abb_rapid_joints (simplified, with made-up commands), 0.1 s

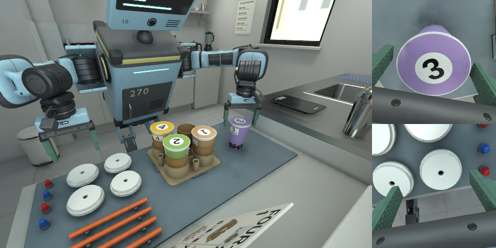R joints 134 79 -99 129 -84 93 -127, 379 -356 139, 0 0 -100, -5 -100 0, 94. L joints 128 42 -98 101 -84 87 -155, 521 209 126, 0 1 -100, -54 -84 -1, 108. Torso joints 378. Base. Camera 883 -322 446, -71 51 -48, 58 82 1
T_ROB_R: MoveAbsJ [134.5,79.0,-98.9,129.2,-83.8,92.8,-126.9], v10, fine, tool0;
T_ROB_R: g_MoveTo 94.3;
T_ROB_L: MoveAbsJ [128.1,42.1,-97.7,100.9,-84.0,87.4,-154.7], v10, fine, tool0;
T_ROB_L: g_MoveTo 107.8;
Set_torso [377.8];
Set_base [0.0,0.0,0.0];

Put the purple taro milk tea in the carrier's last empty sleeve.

T_ROB_L: g_MoveTo 78.8;
Set_base [-0.2,-0.2,0.0];
